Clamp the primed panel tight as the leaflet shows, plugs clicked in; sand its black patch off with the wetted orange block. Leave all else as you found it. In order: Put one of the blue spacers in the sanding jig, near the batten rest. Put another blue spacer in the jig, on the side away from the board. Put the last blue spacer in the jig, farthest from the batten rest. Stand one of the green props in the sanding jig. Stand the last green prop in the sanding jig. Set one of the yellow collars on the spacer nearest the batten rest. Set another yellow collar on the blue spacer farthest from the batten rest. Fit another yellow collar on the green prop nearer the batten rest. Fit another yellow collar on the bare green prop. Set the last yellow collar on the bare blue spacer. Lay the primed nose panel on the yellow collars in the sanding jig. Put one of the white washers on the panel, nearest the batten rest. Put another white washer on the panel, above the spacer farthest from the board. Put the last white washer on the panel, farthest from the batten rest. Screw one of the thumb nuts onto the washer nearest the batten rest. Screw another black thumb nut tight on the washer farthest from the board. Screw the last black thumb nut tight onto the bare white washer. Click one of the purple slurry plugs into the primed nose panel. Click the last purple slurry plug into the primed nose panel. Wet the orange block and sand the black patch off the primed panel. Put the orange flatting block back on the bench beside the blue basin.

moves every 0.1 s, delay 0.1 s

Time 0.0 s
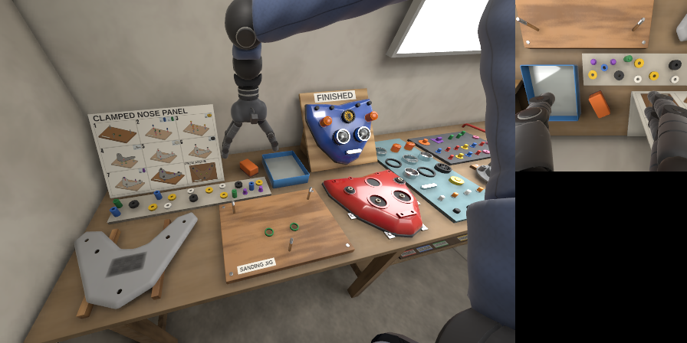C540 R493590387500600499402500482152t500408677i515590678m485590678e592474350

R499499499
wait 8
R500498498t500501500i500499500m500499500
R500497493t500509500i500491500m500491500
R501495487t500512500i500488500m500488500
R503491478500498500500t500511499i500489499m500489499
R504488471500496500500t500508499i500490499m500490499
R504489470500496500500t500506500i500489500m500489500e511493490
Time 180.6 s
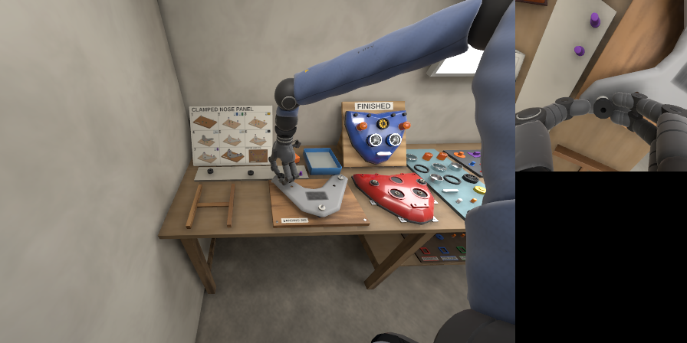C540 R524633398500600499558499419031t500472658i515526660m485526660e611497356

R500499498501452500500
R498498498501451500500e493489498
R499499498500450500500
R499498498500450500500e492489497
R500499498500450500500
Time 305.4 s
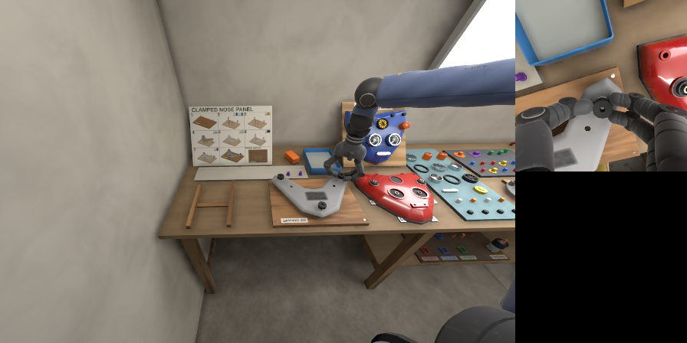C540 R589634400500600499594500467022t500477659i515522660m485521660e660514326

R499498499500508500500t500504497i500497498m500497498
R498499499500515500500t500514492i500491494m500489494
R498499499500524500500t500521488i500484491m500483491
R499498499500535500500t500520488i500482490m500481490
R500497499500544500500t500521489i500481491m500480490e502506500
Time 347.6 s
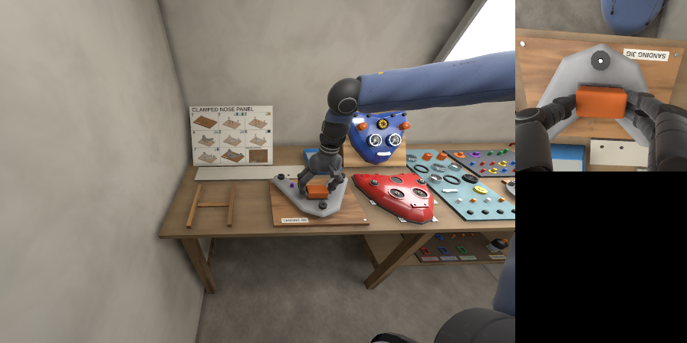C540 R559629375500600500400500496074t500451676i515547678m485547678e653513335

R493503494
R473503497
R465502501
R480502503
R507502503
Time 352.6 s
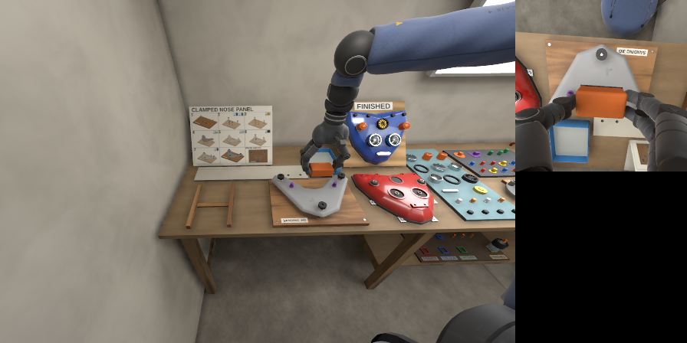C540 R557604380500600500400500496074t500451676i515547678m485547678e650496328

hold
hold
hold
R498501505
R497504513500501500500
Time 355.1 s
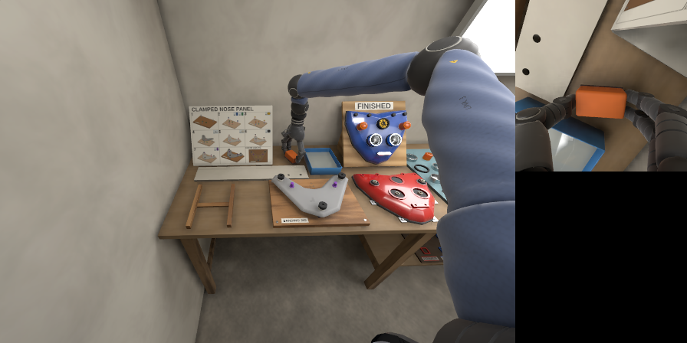C540 R545643454500600499455501589074t500451677i515547678m485547678e605522368

hold
hold
hold
hold
R500498499
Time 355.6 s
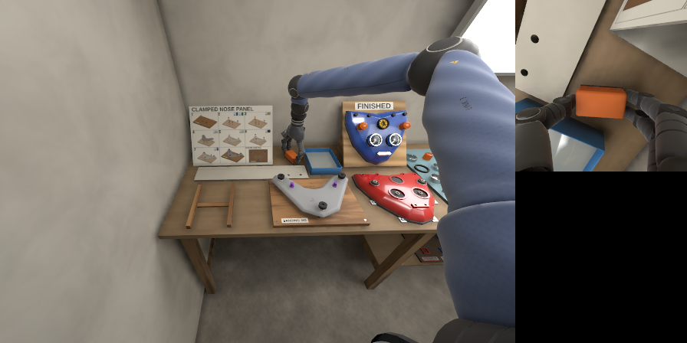C540 R545643455500600499455500589074t500451677i515547678m485547678e605522368

hold
hold
hold
R499499499
R499502499e494502503
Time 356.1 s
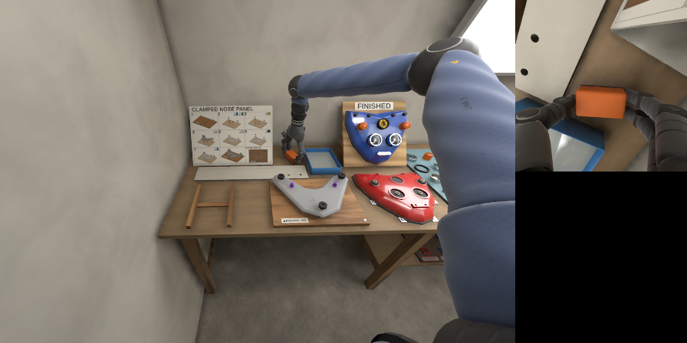C540 R545643455500600499455500589074t500451677i515547678m485547678e605522368

R499504499
R499498499
R500498498
hold
hold
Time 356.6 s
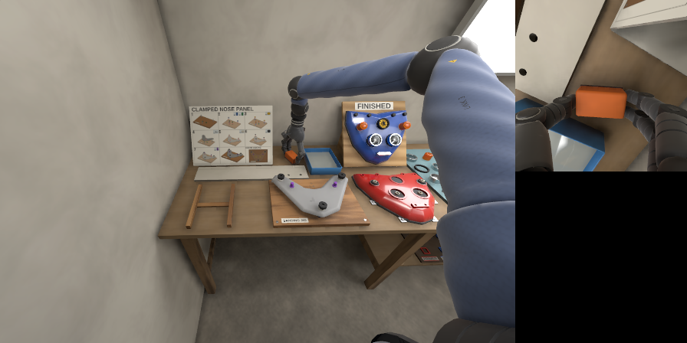C540 R546644455500600499455501589074t500451677i515547678m485547678e605522369

hold
hold
Rt500525496i500481497m500481497
R500498499t500512499i500491499m500491499
R500497499t500499500i500500501m500500501
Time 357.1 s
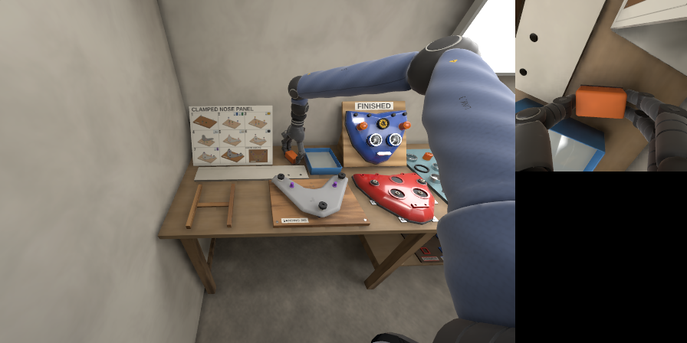C540 R546644455500600499455501589074t500451677i515547678m485547678e605522368

Rt500498500i500502500m500502500
R499496499t500498500i500503500m500503500
R499494499t500497500i500503500m500503500
R499492499t500492500i500508500m500508500
R499488498t500493500
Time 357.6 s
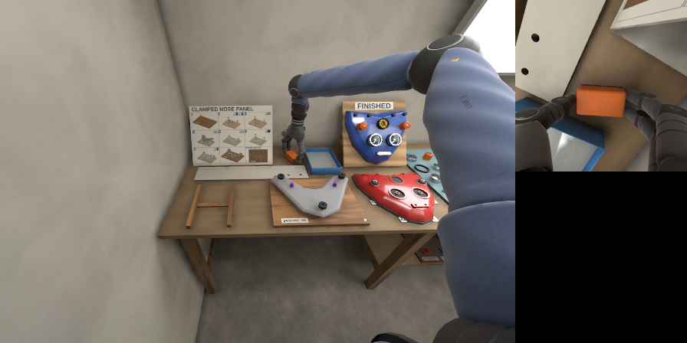C540 R546642455500600499455500589081t500447677i515551678m485550678e605521368

R499483498
R498476497
R497469494
R495462487
R492459480e504479491
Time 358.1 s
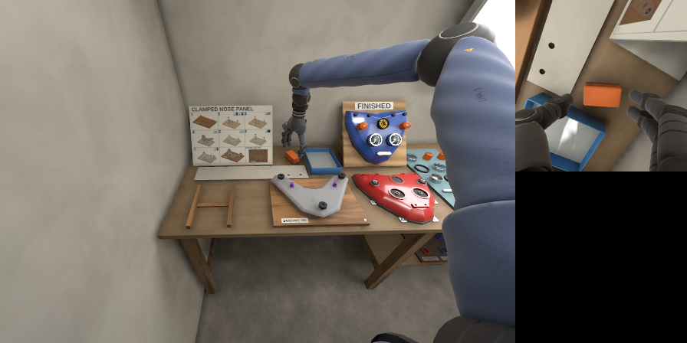C540 R545630453499600500455500589094t500441677i515557678m485557678e606516366

R489460474e504478490
R486464470e505480490
R486470470e502475489
R488475473e499475489
R490480477
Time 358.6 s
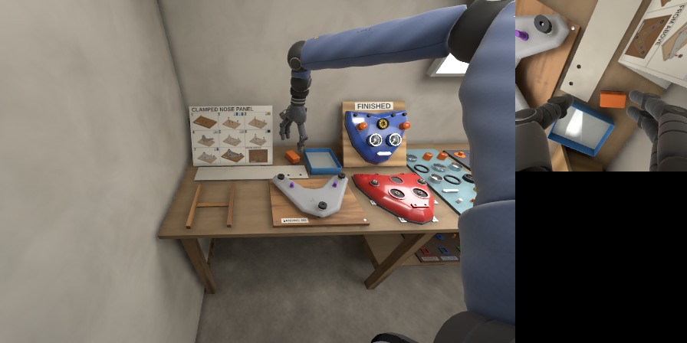C540 R539612439500600500455500589094t500441677i515557678m485557678e611503359

R492484482
R495488488
R497492491
R498496495
hold
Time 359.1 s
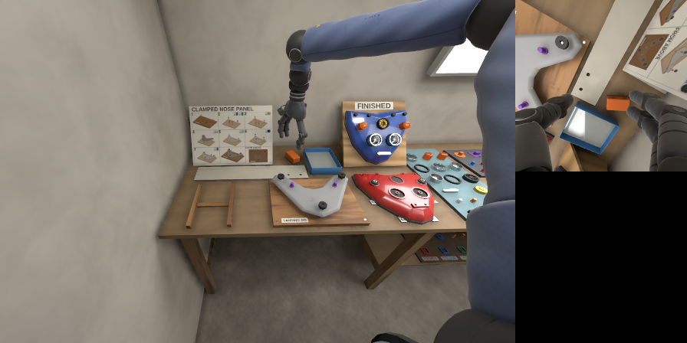C540 R537606432500600500455500589094t500441677i515557678m485557678e612497356

hold
hold
hold
hold
R498498498
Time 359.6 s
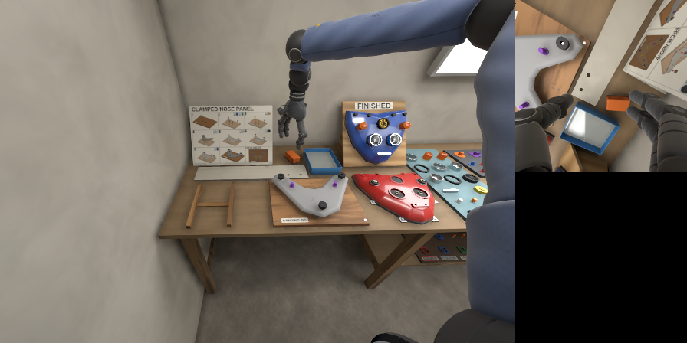C540 R537606432500600499455500589094t500441677i515557678m485557678e612497356

hold
hold
R499499499
hold
hold
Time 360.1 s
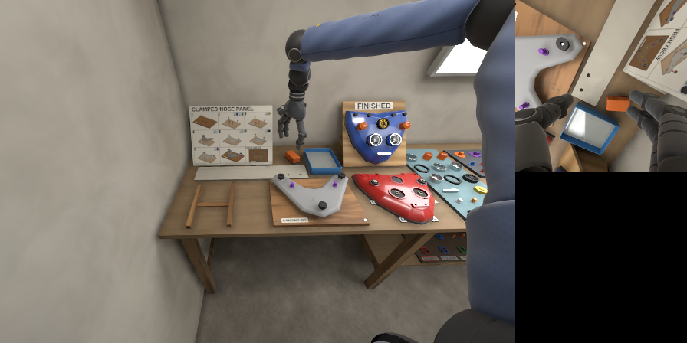C540 R536606432500600499455500589094t500441677i515557678m485557678e612497356

hold
hold
hold
hold
hold
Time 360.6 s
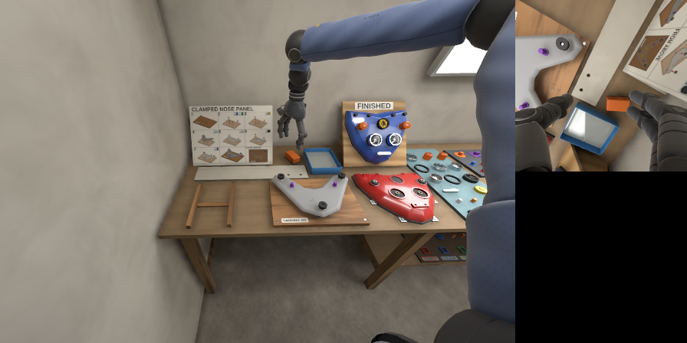C540 R536606432500600499455500589094t500441677i515557678m485557678e612497356

hold
hold
hold
hold
hold
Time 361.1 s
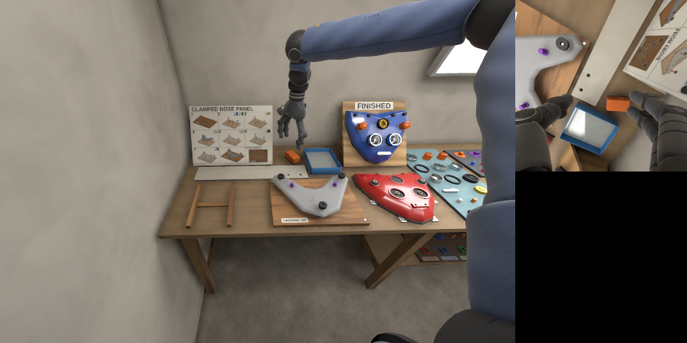C540 R536606432500600499455500589094t500441677i515557678m485557678e612497356

hold
hold
hold
hold
hold
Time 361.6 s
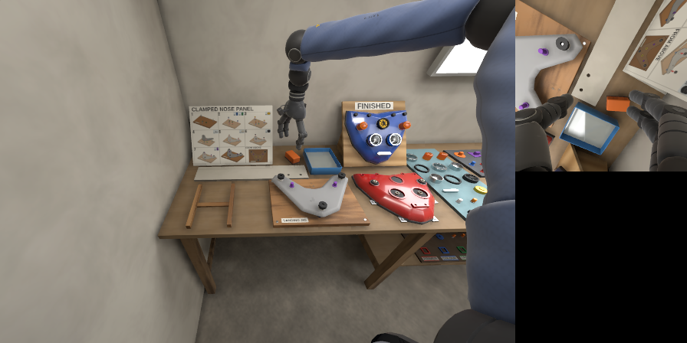C540 R536606432500600499455500589094t500441677i515557678m485557678e612497356

done
